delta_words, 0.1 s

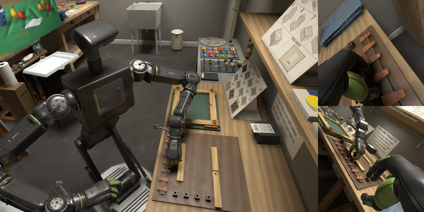R -205 774 439, 41 86 30, 70 -51 50, 36, tips 15 22 124, 24 72 125, 6 72 125, -10 40 66, -22 39 59. L 36 900 674, 0 100 0, 16 0 99, 18, tips 15 -24 125, 15 -70 125, 6 -44 75, -10 -40 66, -22 -39 59. Base. Camera 926, -2 61 79, 100 3 0

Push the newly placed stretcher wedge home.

R right 0 close 1t500500500i500500500m500501500r500500500l500500500 L left 1 close 2t500497500i500502500m499500500r500500500l501499500 B500500500
